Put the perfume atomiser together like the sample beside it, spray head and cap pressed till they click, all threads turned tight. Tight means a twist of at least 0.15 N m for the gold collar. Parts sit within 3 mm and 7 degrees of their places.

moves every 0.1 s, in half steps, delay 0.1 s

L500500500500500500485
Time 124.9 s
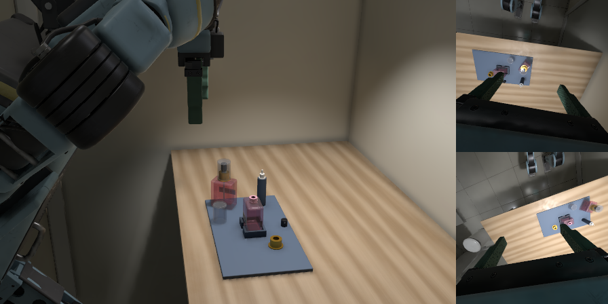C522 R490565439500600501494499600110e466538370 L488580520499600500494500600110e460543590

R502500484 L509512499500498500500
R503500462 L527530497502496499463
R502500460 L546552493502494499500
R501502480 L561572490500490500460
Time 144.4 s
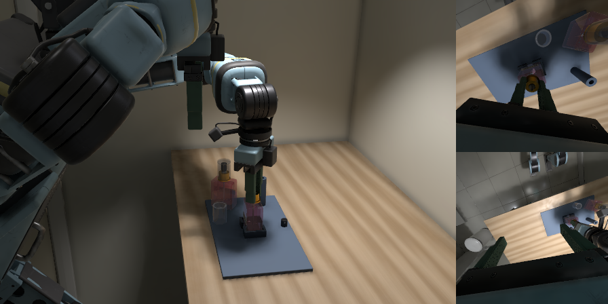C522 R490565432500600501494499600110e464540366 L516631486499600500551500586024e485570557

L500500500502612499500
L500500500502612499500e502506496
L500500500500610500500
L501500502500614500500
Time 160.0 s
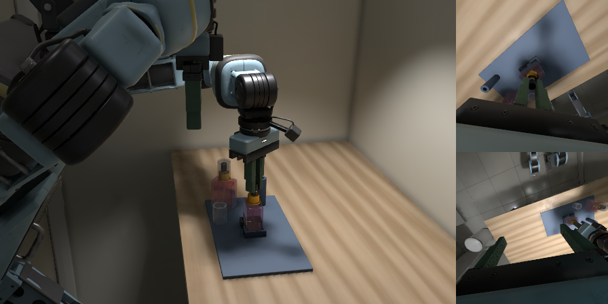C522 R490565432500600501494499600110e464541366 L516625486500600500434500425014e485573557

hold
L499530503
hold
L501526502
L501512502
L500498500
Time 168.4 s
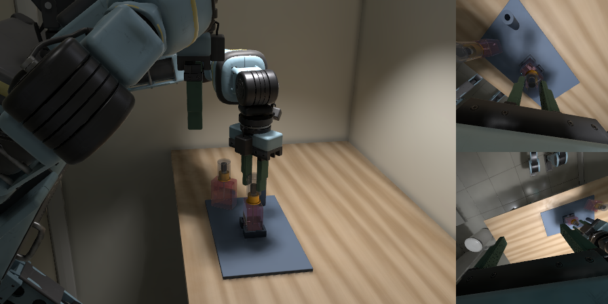C522 R490565432500600501494499600110e464540366 L516624486499600500569501428031e485569556

L499502498
L499508498
L500512500
L500500500
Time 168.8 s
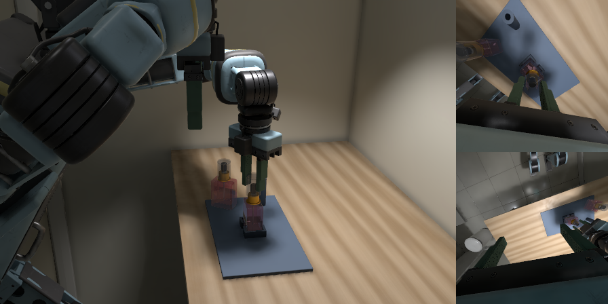C522 R490565432500600501494499600110e464540366 L516624486500600500569501428031e485569556

hold
hold
hold
hold
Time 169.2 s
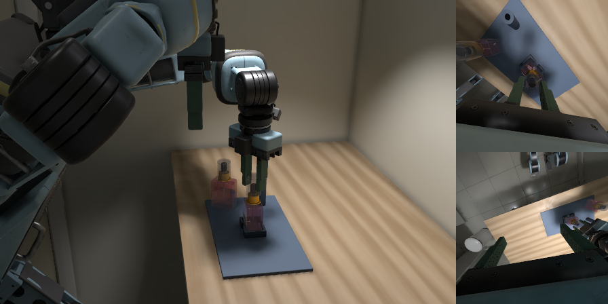C522 R490565432500600501494499600110e464540366 L516624486499600500569501428031e485569556

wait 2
L500498500
hold
L500504500
L500508500
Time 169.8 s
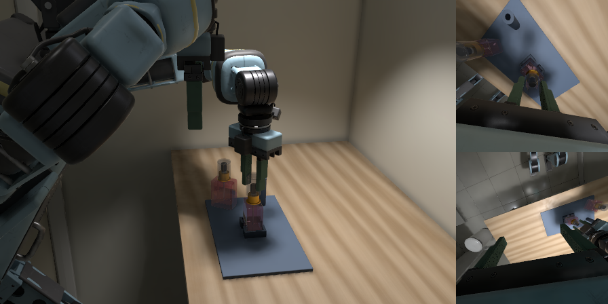C522 R490565432500600501494499600110e464540366 L516624486499600500569501428031e485569556

L500510500
L500508500
hold
hold
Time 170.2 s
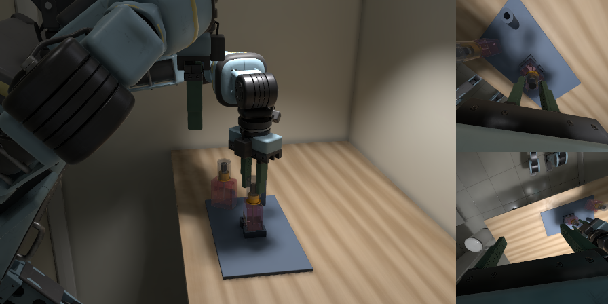C522 R490565432500600501494499600110e464540366 L516625486499600500569501428031e485570556

L501508502
L500514500
L500522500
L500530500
L501536502
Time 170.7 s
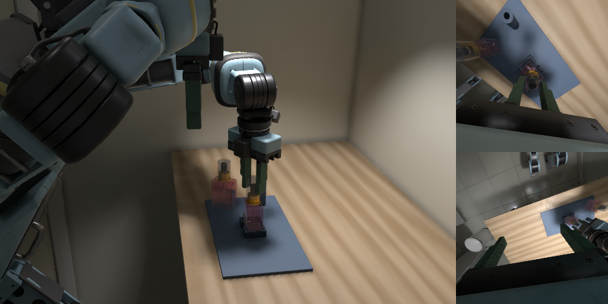C522 R490565432500600501494499600110e464540366 L516625486501600501569500428031e485570557

L501542502
hold
L500524500
hold
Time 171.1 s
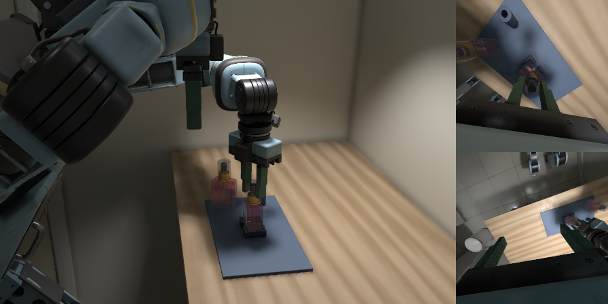C522 R490565432500600501494499600110e464540366 L516628486500600500569500428031e485572557

hold
L500510500
L500498500
L500494500
hold
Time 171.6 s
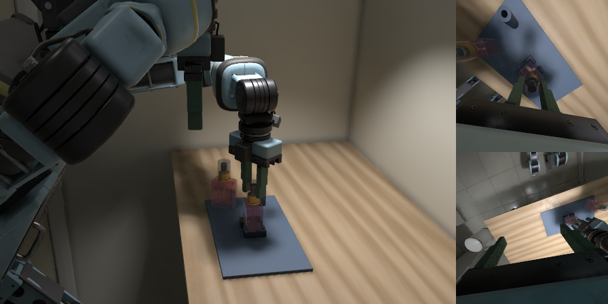C522 R490565432500600501494499600110e464540366 L516628486499600500569501428031e485572557

hold
hold
hold
L500500500
L500502500500500500514
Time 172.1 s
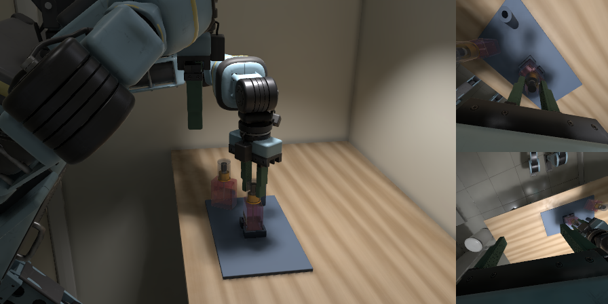C522 R490565432500600501494499600110e464540366 L516627486499600500569501428031e485571557

hold
L500502500
hold
hold
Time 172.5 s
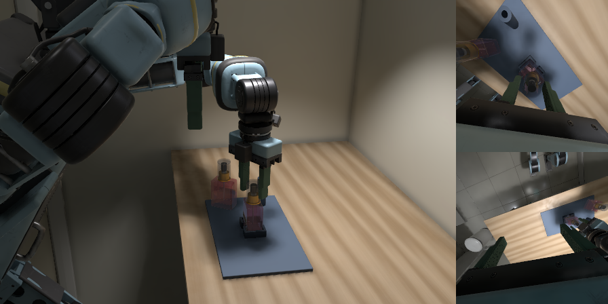C522 R490565432500600501494499600110e464540366 L516628486499600500569501428045e485572557

hold
L498480501500500500505
L498458501498500501515e497474499
L500434500e495462496
L500420500500500500522e492456496
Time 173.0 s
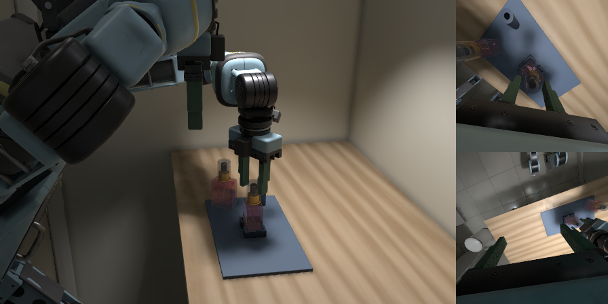C522 R490565432500600501494499600110e464540366 L516624486499600500569501428045e485569557

L500420500
L500426500501500502525
L500446500
L500466500
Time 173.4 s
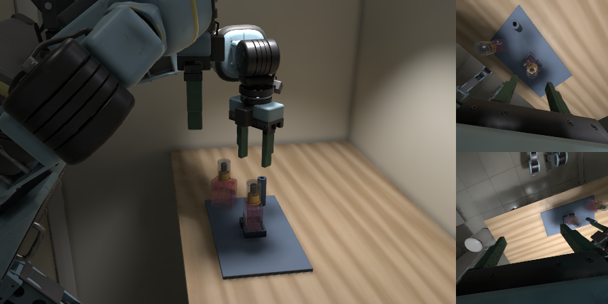C522 R490565432500600501494499600110e464540366 L516607486499600500569501428065e483561555

L500484500
hold
hold
hold
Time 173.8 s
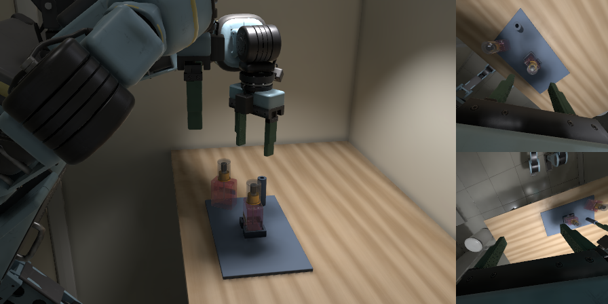C522 R490565432500600501494499600110e464540366 L516602486498600500569501428070e483559554

hold
hold
hold
hold
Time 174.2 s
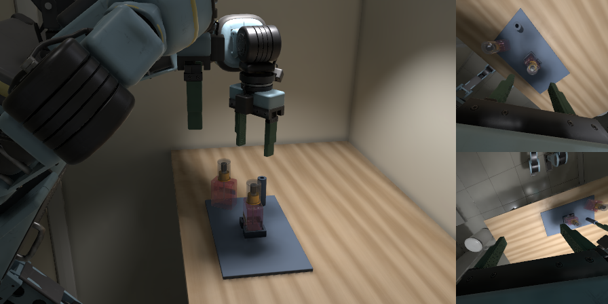C522 R490565432500600501494499600110e464540366 L516602486498600500569501428070e483559554

hold
hold
hold
hold
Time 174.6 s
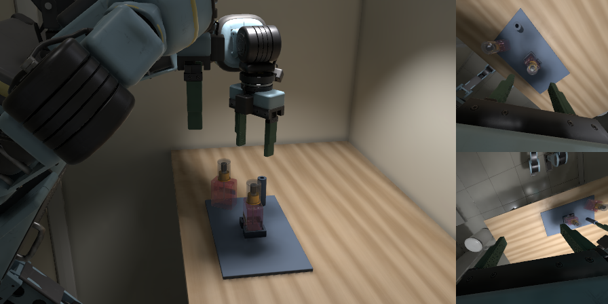C522 R490565432500600501494499600110e464540366 L516602486498600500569501428070e483559554

done
